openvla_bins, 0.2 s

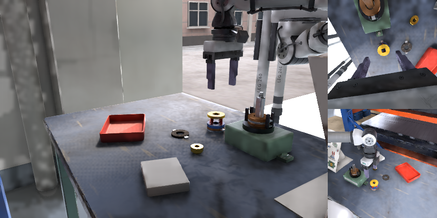R 170 -76 741, 3 95 30, -85 18 -50, 74. Base. Camera 311, -3 -95 -30

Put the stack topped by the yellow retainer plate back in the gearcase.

123 156 146 128 128 128 171 128 128 128
